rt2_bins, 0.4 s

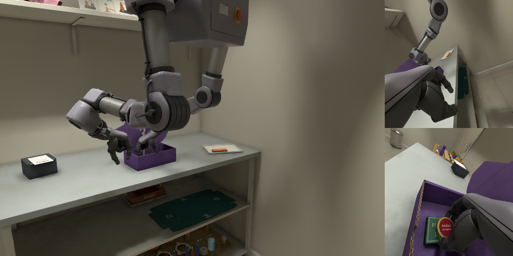R 470 -177 40, 0 0 -100, 70 71 0, 42, tips 14 16 125, 23 74 125, 5 73 125, -12 43 56, -28 40 51. L 258 148 159, 1 -17 -99, -7 98 -17, 14, tips 15 -26 124, 22 -67 125, 5 -44 74, -11 -40 66, -27 -38 60. Base. Camera -467 721 461, 57 -80 -21, -81 -58 0

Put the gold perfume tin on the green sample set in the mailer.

0 128 128 128 128 128 128 137 127 118 129 128 134 129 128 133 129 128 128 128 128 128 128 128 128 128 128 128 128 217 128 128 128 128 128 128 128 128 128 128 128 128 128 128 128 128 128 128
